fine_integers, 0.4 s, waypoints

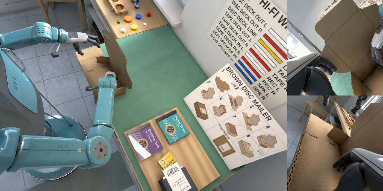R 457 -1 802, 0 0 -100, 55 84 -1, 68, tips 15 5 125, 21 89 126, 4 88 126. L 431 178 910, 40 -5 -91, -91 11 -41, 80, tips 15 1 125, 22 -94 126, 4 -94 126. Base. Camera 289 -439 1660, 32 32 -89, 87 -47 14
45685,-68,80159,-8966,-30102,85,6818,1502,542,12468,2107,8878,12602,391,8841,12561,43065,17849,90987,-18803,21173,-4522,7989,1488,88,12478,2153,-9406,12560,380,-9395,12557,0,0,0

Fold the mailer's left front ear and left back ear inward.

45689,-63,78381,-9027,-30114,67,9080,1502,-515,12463,2108,9901,12595,413,10232,12483,48291,17967,90994,-18778,21188,-4518,7970,1498,24,12483,2145,-9281,12554,384,-9361,12557,-1,-20,-6
